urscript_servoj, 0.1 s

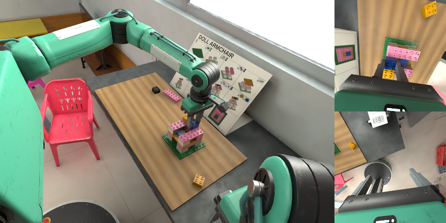R joints 115 69 -91 122 -71 104 -125, 441 -335 268, 0 0 -100, 0 -100 0, 110. L joints 96 24 -98 90 95 -84 -15, 621 69 108, 2 1 -100, -98 -17 -2, 31. Torso joints 606. Base. Camera 288 -346 642, 34 64 -69, 92 -39 8
servoj([1.9989, 1.2035, -1.5884, 2.1246, -1.2339, 1.8098, -2.1809]) # right
rq_move(0) # right
servoj([1.6785, 0.4172, -1.7183, 1.5676, 1.6498, -1.4682, -0.2564]) # left
rq_move(184) # left
set_torso([0.606])
set_base([0.000, 0.000, 0.0000])

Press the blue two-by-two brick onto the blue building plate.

servoj([1.9977, 1.2008, -1.5893, 2.1194, -1.2348, 1.8099, -2.1836]) # right
servoj([1.6631, 0.4142, -1.7251, 1.5620, 1.6401, -1.4560, -0.2584]) # left
rq_move(255) # left
set_base([0.000, 0.000, -0.0005])
